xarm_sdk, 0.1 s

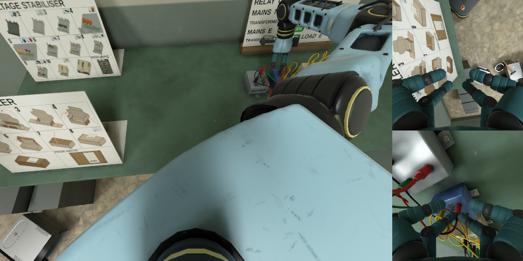R 262 -671 77, -31 -5 -95, 43 -90 -10, 33, tips 19 -24 109, 19 24 109, -19 8 127, -19 -10 130. L 459 330 326, 0 0 -100, -67 74 0, 32, tips 19 24 109, 19 -24 109, -19 -17 131, -19 17 131. Base. Head -40 68. Camera 96 -37 595, 29 -25 -93, -64 -76 0
right.set_servo_cartesian([261.6, -671.4, 77.4, -174.1, 17.5, 27.4])
right.set_gripper_position(248)
right.move_thumb(18.6, -24.3, 108.9)
right.move_index(18.6, 24.5, 109.3)
right.move_middle(-18.6, 7.6, 126.6)
right.move_ring(-18.6, -10.3, 129.6)
left.set_servo_cartesian([459.4, 330.4, 325.7, 179.9, -0.1, -137.9])
left.set_gripper_position(243)
left.move_thumb(18.6, 23.9, 109.4)
left.move_index(18.6, -24.2, 109.2)
left.move_middle(-18.6, -16.8, 131.4)
left.move_ring(-18.6, 16.6, 130.9)
base.move(0.0, 0.0, 0.0)
head.move(-40.1, 67.6)

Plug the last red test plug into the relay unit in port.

right.set_servo_cartesian([260.8, -672.1, 74.0, -174.1, 17.3, 27.4])
right.set_gripper_position(247)
right.move_index(18.6, 24.5, 109.4)
right.move_middle(-18.6, 14.6, 124.6)
right.move_ring(-18.6, -16.7, 127.7)
left.set_servo_cartesian([459.6, 329.2, 325.7, 179.9, -0.2, -137.9])
left.move_thumb(18.6, 24.0, 109.5)
left.move_index(18.6, -24.4, 109.3)
left.move_middle(-18.6, -16.2, 130.9)
left.move_ring(-18.6, 16.0, 130.5)
